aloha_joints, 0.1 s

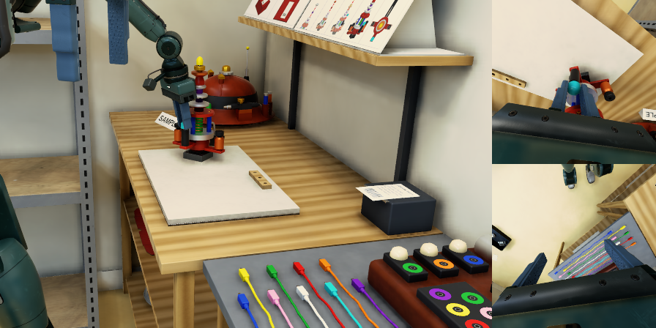R joints 116 46 -93 114 -67 97 -111, 381 -169 1176, 0 0 -100, 0 100 0, 110. L joints 46 108 -91 94 95 -36 32, 227 650 890, 15 14 -98, -70 71 0, 23. Torso joints 468. Base. Camera 659 -739 1273, -18 93 -32, 98 20 4
[0.798, 1.887, -1.585, 1.649, 1.650, -0.628, 0.557, 0.21, 2.019, 0.808, -1.626, 1.994, -1.176, 1.688, -1.940, 1.00, 0.468, 0.000, 0.000, 0.000]

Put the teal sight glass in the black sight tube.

[0.795, 1.880, -1.591, 1.643, 1.648, -0.619, 0.559, 0.13, 2.019, 0.807, -1.626, 1.994, -1.176, 1.688, -1.939, 1.00, 0.468, 0.000, 0.000, 0.000]
